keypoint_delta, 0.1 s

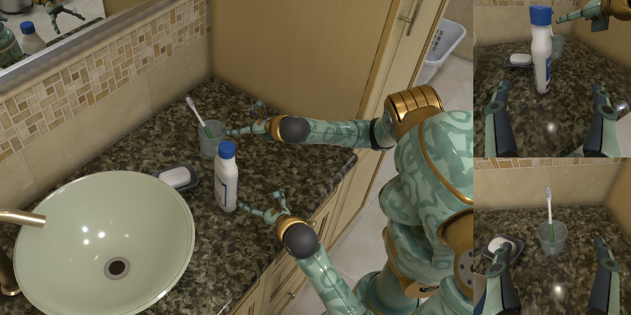R 35 800 855, -69 43 59, 64 -2 77, 83, tips 0 -49 97, 0 49 97. L 81 813 620, -40 34 85, 91 0 42, 83, tips 0 50 97, 0 -49 97. Camera 980, 2 74 67, 100 -3 0

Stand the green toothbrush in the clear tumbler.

done
